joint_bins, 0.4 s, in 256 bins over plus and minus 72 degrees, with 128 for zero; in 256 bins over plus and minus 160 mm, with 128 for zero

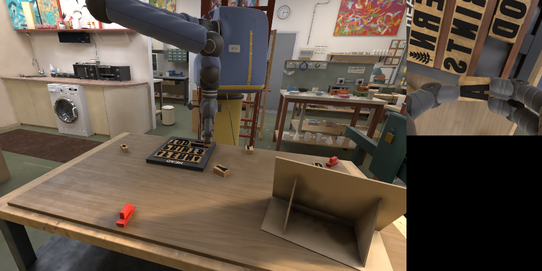R joints 98 56 -115 124 -73 -6 -9, 595 -319 958, 0 0 -100, -97 26 0, 39, tips 0 -31 159, 15 30 160, -15 30 160. Torso joints 811. Base. Camera 1318 -522 1266, -90 23 -36, 24 97 3

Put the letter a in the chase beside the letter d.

126 140 127 135 127 123 143 41 128 128 128 128 128 128 128 128 128 128 128 128 128
